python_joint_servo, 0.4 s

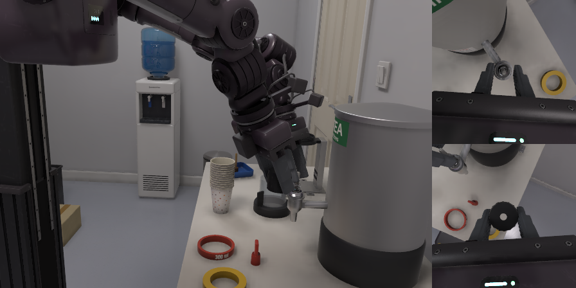R joints 91 58 -110 102 -46 -7 -83, 554 -222 248, 36 24 -90, 56 -83 0, 40. L joints 66 8 -77 64 -61 -32 -83, 601 -61 205, 34 -21 -92, -54 -84 0, 30. Torso joints 900. Base. Camera 529 -835 475, -14 96 -26, 99 15 3
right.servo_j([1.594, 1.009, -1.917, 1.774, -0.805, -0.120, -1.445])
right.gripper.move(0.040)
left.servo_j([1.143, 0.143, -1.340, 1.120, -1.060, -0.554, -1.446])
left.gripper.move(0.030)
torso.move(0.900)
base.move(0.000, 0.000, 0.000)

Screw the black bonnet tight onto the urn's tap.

right.servo_j([1.597, 0.872, -1.924, 1.629, -0.799, 0.066, -1.715])
right.gripper.move(0.030)
left.servo_j([1.160, 0.234, -1.284, 1.308, -1.200, -0.593, -1.304])
